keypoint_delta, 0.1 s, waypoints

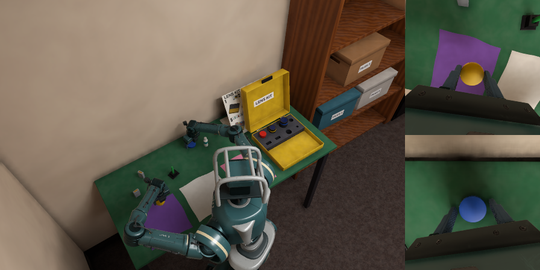R -197 1749 1392, -14 98 15, 70 -1 71, 74. L -343 1612 900, -12 98 15, 83 1 56, 50. Base. Camera 1764, -5 77 64, 100 7 0

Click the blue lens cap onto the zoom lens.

R501501501526499526470501470 L500500500492499494507500504 B500500501
